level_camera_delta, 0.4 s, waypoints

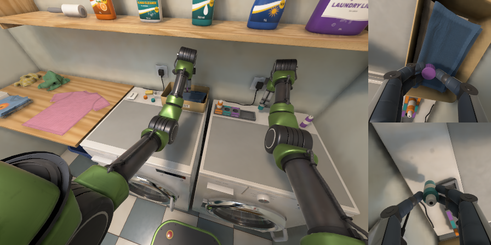R 468 485 628, 0 100 0, -54 0 -84, 22, tips 0 -19 145, 12 20 147, -12 19 146. L 20 456 712, 0 100 6, 6 -6 100, 16, tips 0 18 145, 12 -16 147, -12 -15 147. Base. Camera 583, 0 73 68, 100 0 0

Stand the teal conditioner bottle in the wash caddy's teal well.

R352493503497487501486t500508497i500494498m500494498 L499500500500500500485t500482493i500519493m500516494 B500500500
